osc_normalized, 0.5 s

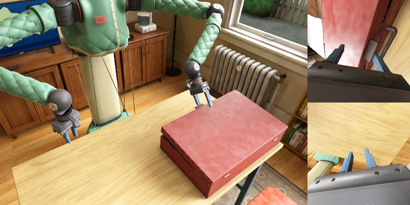R 655 -487 193, 0 0 -100, 45 -89 0, 33. L 833 180 168, 66 -3 -75, -75 2 -66, 81. Base. Camera 1410 -603 939, -62 47 -63, 60 80 1

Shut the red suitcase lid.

[0.000, 0.000, 0.000, 0.000, 0.000, 0.000, 0.40, -0.032, -0.003, -0.053, -0.007, 0.005, -0.001, -0.46, 0.000, 0.000, 0.000]
